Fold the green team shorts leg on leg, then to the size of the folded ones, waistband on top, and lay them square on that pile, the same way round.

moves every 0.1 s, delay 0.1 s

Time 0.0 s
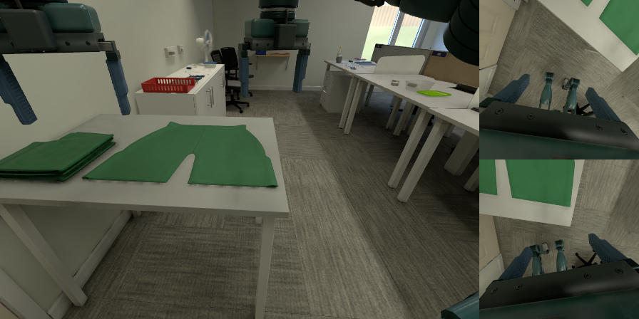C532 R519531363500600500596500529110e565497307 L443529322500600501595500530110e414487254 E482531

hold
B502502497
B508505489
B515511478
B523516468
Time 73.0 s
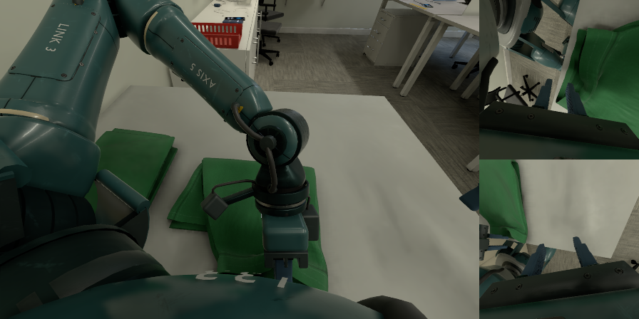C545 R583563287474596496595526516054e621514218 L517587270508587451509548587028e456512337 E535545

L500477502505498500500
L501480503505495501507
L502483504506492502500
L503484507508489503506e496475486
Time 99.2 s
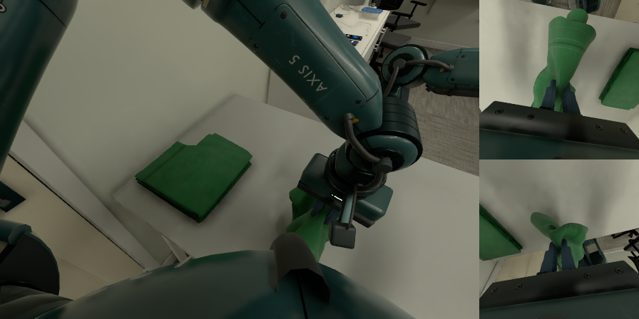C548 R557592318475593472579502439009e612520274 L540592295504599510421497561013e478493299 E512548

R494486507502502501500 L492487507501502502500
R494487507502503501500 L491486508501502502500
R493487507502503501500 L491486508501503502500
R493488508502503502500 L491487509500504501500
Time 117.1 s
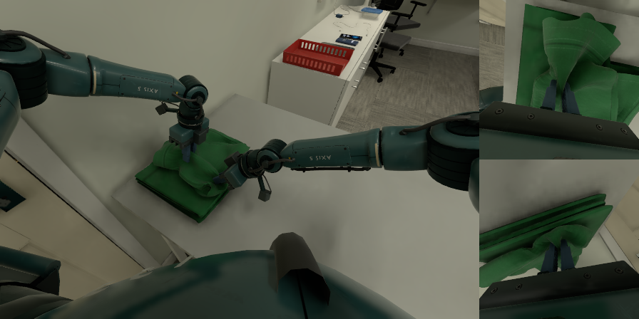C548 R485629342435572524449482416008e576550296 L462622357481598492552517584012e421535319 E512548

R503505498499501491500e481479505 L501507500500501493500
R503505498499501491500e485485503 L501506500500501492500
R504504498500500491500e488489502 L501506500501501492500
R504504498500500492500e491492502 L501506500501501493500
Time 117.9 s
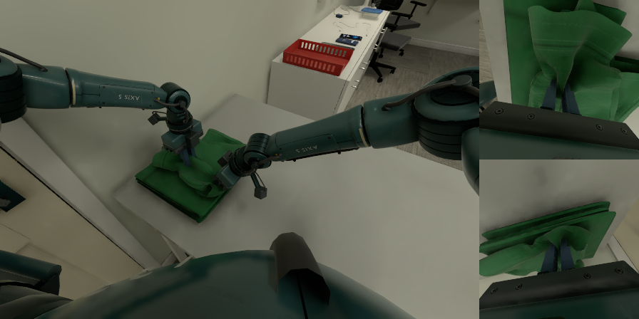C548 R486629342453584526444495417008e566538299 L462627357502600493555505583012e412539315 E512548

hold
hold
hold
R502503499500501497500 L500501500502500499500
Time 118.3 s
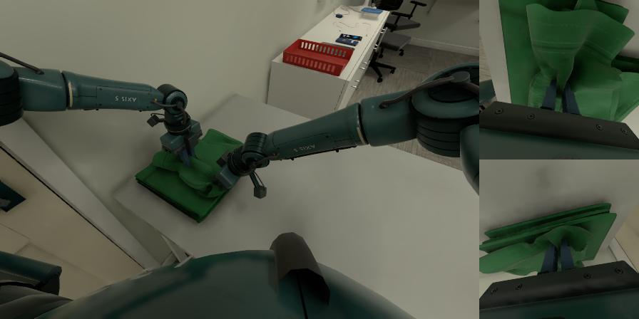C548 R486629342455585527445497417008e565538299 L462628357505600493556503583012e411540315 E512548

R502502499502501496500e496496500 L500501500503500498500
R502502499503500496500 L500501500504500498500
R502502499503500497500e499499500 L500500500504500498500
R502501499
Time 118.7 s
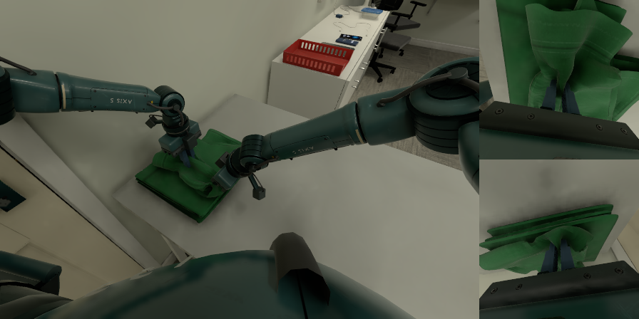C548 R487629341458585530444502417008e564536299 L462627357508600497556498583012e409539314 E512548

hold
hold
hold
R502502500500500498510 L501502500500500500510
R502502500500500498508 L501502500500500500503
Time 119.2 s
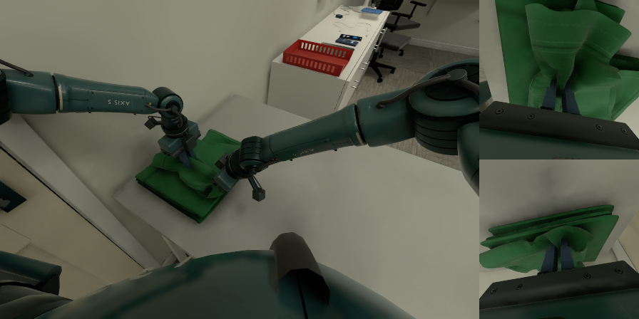C548 R487629341458585531444503417008e564537299 L462628357509600498556497583012e408539313 E512548

hold
R500500500500500500497
hold
hold
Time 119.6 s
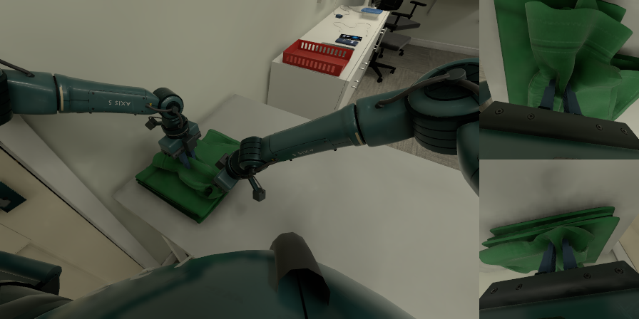C548 R487630341459586531444504417014e563537299 L462628357509600498556497583016e408540313 E512548

R500501500500501500508 L499501500500500500506
R499501499 L499501499
R498501497500500500511 L498501498500500500512
R497501497 L498500497
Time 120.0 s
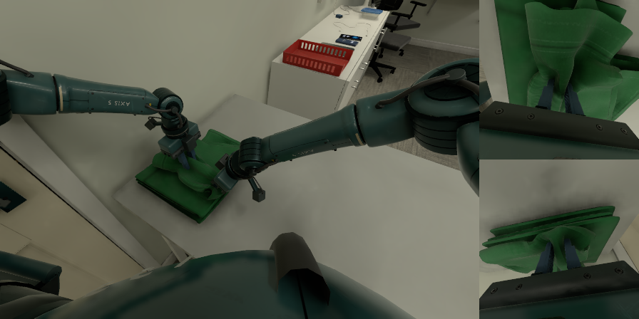C548 R487630341459586532443504418022e563537299 L462628357509600498556497583022e408540313 E512548

R497501497500500500507 L498500497500500500506
R498501496 L498501497
R498501496500500500506 L497501497500500500507
R498501497 L497501496
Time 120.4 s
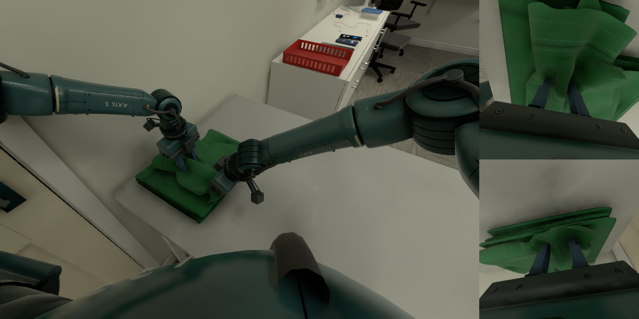C548 R486630340459586532444504418036e563537299 L461628355509600498556497583035e407539312 E512548

R497501497499499500507 L498500496500500500506
R497501496 L498501497
R498501497500500500507 L498501497500500500507
R498502497 L498501497
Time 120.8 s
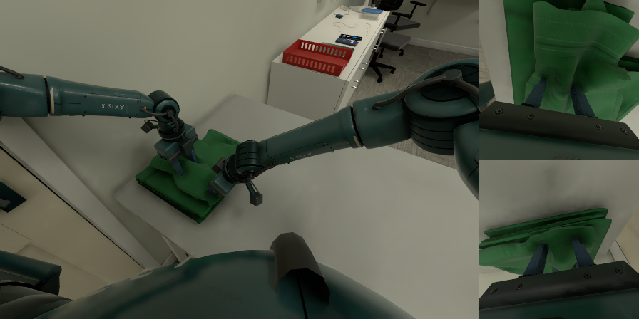C548 R485630338459586531444503417048e562537299 L460629354509600498556496583048e405539312 E512548

R498502496500500500507 L498500497500500500506
R498501496 L498501497
R498501496500500499507 L498501497500500500507
R498502496 L498501497
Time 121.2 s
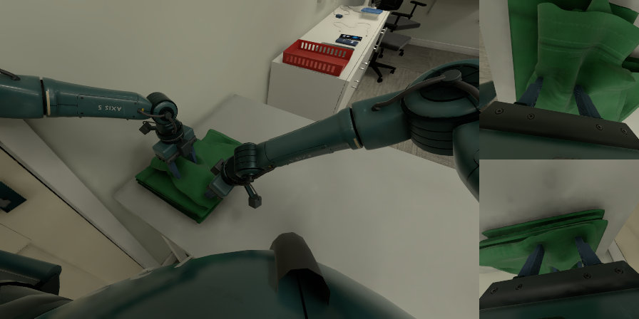C548 R484630337459586531444503417062e562537299 L459629353509600498556496583061e404539311 E512548

R497502496500500500507 L498500497500500500507
R497502496 L498500496
R498502496 L498501497
R498502497
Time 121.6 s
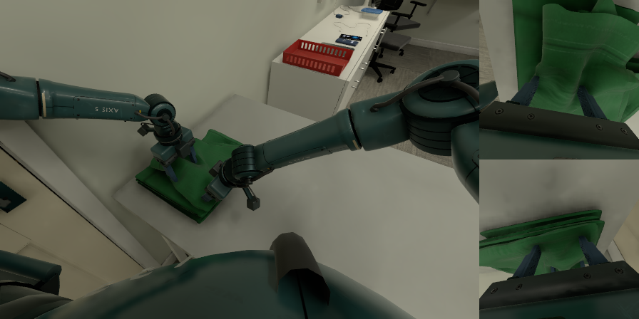C548 R483630336459586532444504417075e562537299 L459629351509600498556496583075e403539310 E512548

R499502498
hold
hold
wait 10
L499496500500500501500
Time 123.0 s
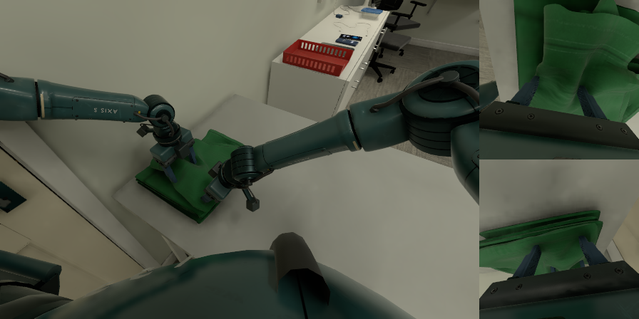C548 R483630335459586532444504417075e562537299 L458629351509600498556496583075e402539310 E512548

L499491499499500502500
L499487499499500502500
L500486500499500502500
L499485500498500503500
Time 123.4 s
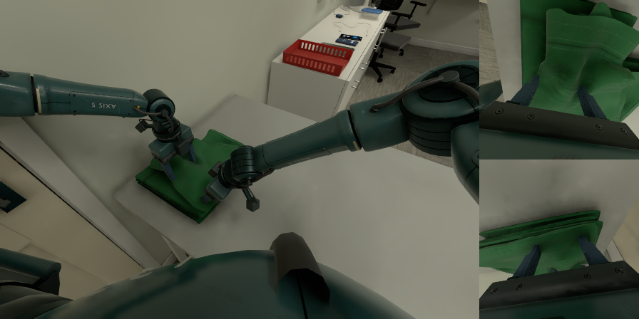C548 R483630335459586532444504417075e562537299 L458625351506600498556499583075e402538310 E512548

L499485501498500504493
L498487502499500506500
L496487503501500508484
L493488505502501509500
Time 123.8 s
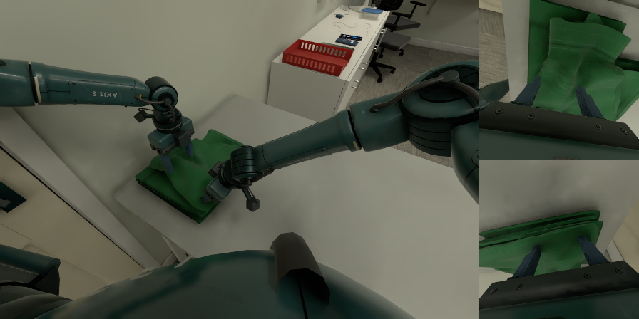C548 R483630335459586532444504417075e562537299 L457619351499600496556504583064e404535310 E512548

L491488507502501510488
L488489509502501510500
L486490511503501509490
L485492511503501509500
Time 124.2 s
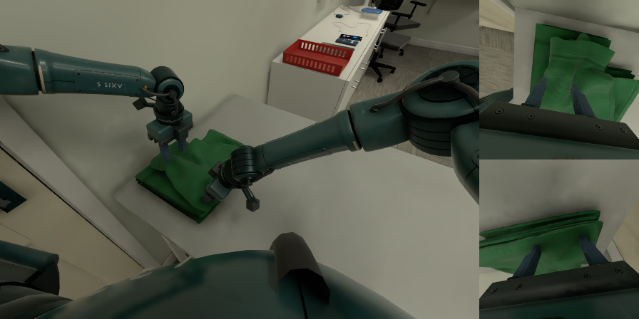C548 R483630335459586532444504417075e562537299 L453614354484599499556509582043e407531312 E512548

L486494511502501509494
L488495511502500507500
L489496509501500505500
L493497505501501503500
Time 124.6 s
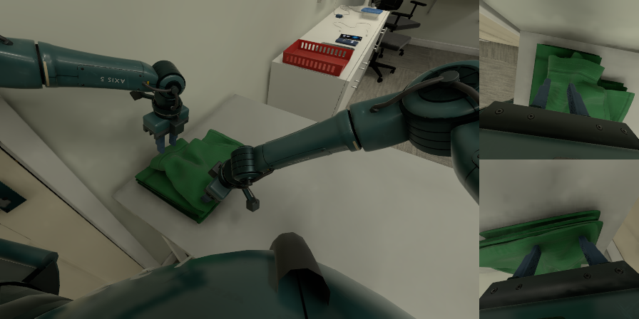C548 R483630335459586532444504417075e562537299 L447611359473596503555513583033e409529313 E512548

hold
hold
hold
L498504503501500500506
L496507507503500500514
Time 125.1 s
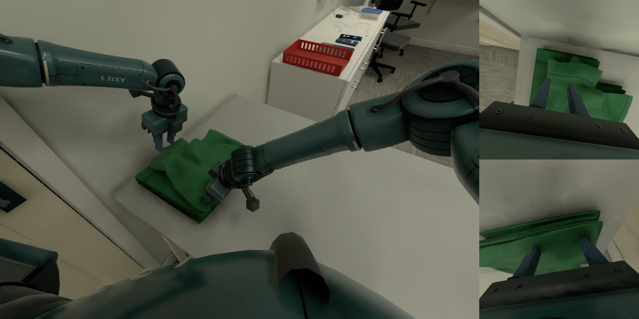C548 R483630335459586532444504417075e562537299 L446610360471596504556513582033e409529313 E512548

L495510509505500501500
L495510510506500501512e502500501
L495511510506500500500e500501500
L494512510507500500510e496508499
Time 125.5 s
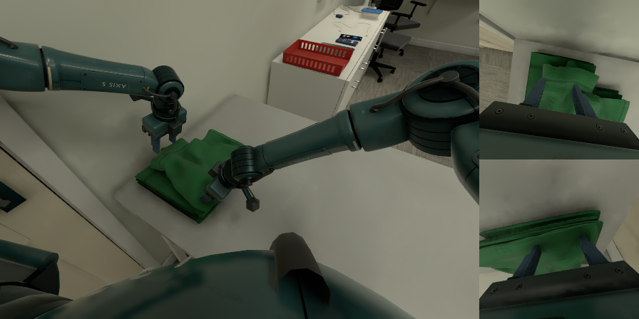C548 R483630335459586532444504417075e562537299 L444614363470595510555509583055e410530313 E512548

L494514507507500500500e494511498
L496514505506500500500
L496513504504500501500
L497513503503500500500
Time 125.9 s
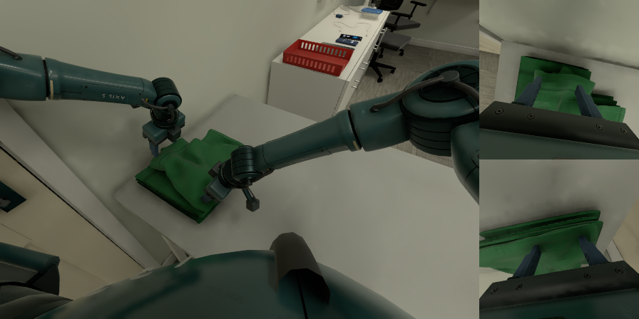C548 R483630335459586532444504417074e562537299 L442619367471594518556502583065e408533313 E512548

L498513502
L498513501501500500500e499510500
L499511500e499511500
L499509500501500500500e499509500
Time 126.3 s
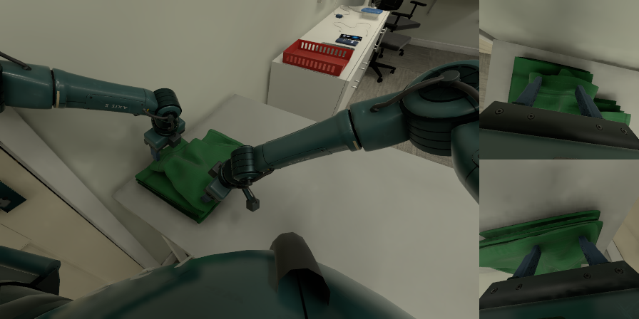C548 R483630335459586532444504417075e562537299 L441625368470593521555499583065e409536313 E512548

Le499506500
hold
hold
L500501500
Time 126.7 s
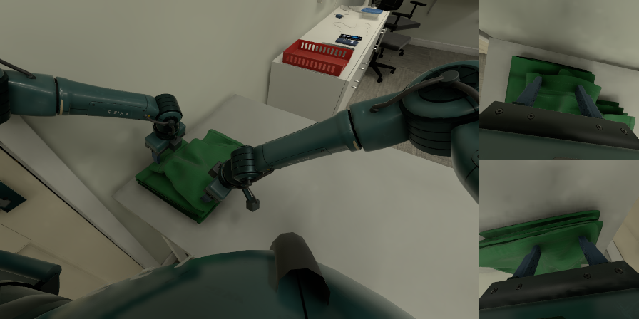C548 R483630335459586532444504417075e562537299 L441628368470593522555498583065e408539313 E512548

L500502500
L500502500
L500502500
L500503500
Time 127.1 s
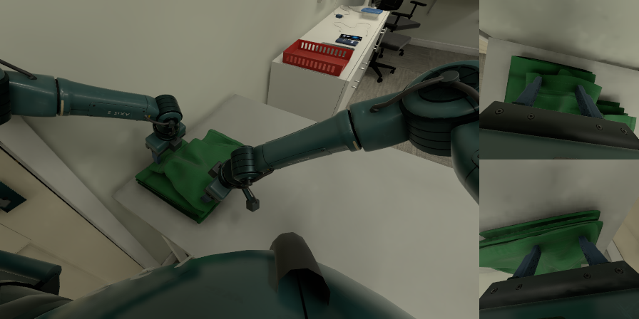C548 R483630335459586532444504417075e562537299 L441628368470593522556498583065e408539313 E512548

L500503500
L500502500
L500502500
L499503500
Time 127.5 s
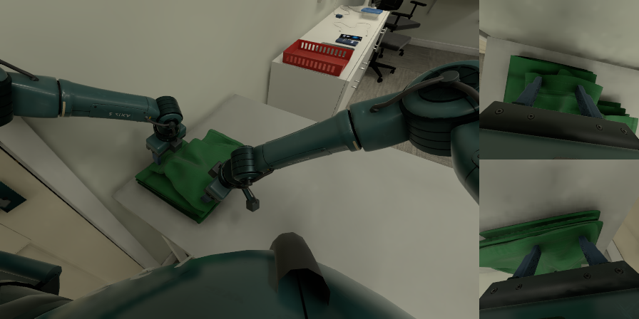C548 R483630335459586532444504417075e562537299 L441629368470593522556498583065e409540313 E512548

L499503500
L500502500
L500502500
hold
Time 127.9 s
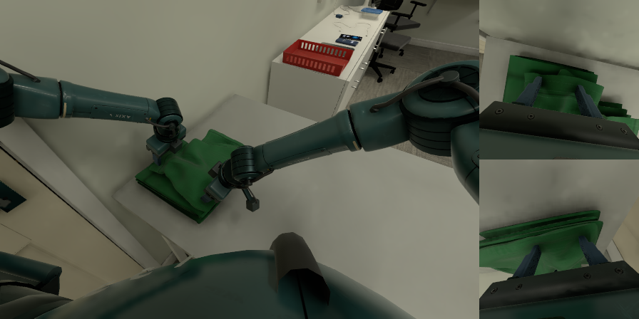C548 R483630335459586532444504417075e562537299 L440630368470593522556498583065e409540314 E512548

hold
L500502500
hold
hold
hold
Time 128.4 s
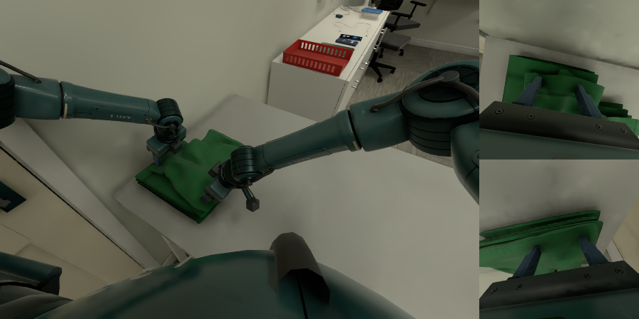C548 R483630335459586532444504417075e562537299 L440631368470593522556498583065e409541314 E512548

L500502501
hold
hold
L500501500
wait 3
L500502500500500500504
L499502500
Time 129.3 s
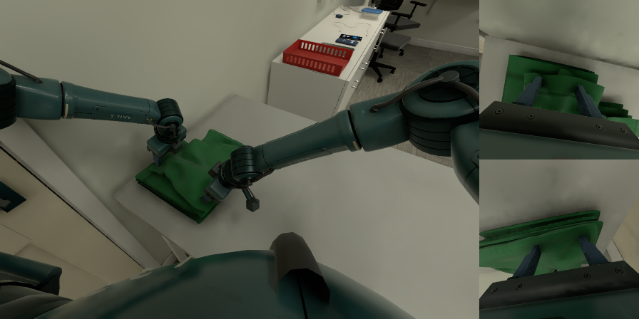C548 R483630335459586532444504417075e562537299 L440631368470593522556498583065e409541314 E512548

L498502499500500500504
L496502499
L496502499500500500504
L496502499
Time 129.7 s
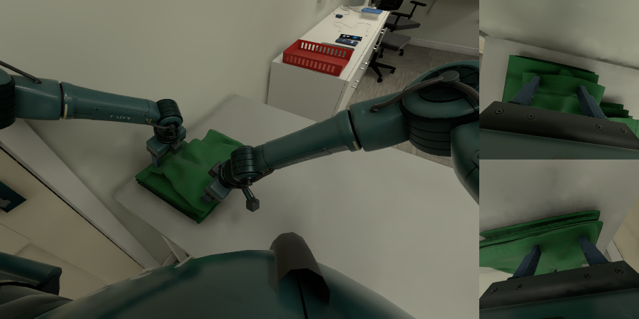C548 R483630335459586532444504417075e562537299 L440631368470593522556498583073e409541314 E512548

L496502499500499500504
L496502498
L496502498500500500505
L496502499
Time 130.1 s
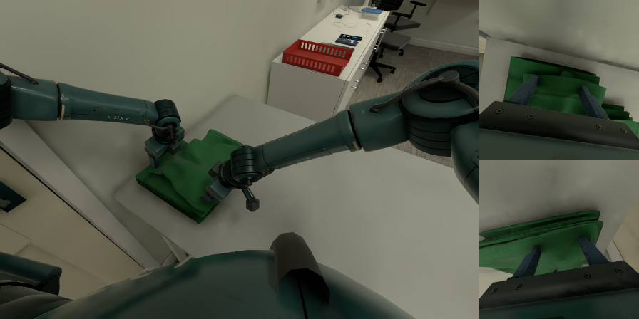C548 R483630335459586532444504417075e562537299 L439631367470593522555498583080e408541313 E512548

L496502499500500500504
L495502499
L495502499500500500504
L495502499
